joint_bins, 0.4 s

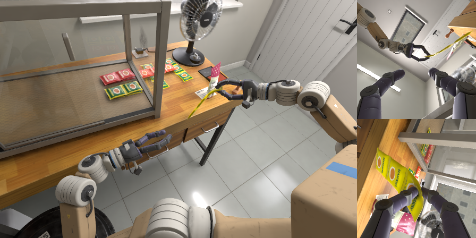R joints 105 -8 -76 49 -45 10 82, 542 181 212, 33 83 -45, 8 45 89, 0, tips 0 -5 147, 0 10 149. L joints -27 37 66 130 -55 43 16, 301 350 164, 64 -76 14, 66 45 -60, 40, tips 0 29 146, 0 -28 147. Torso joints 451. Camera -53 314 674, 65 0 -76, 17 -98 14

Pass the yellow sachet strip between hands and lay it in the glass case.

123 124 137 120 121 125 118 0 128 128 128 128 128 128 127 130 126 127 129 127 129 81 128 128 128 128 128 128 158
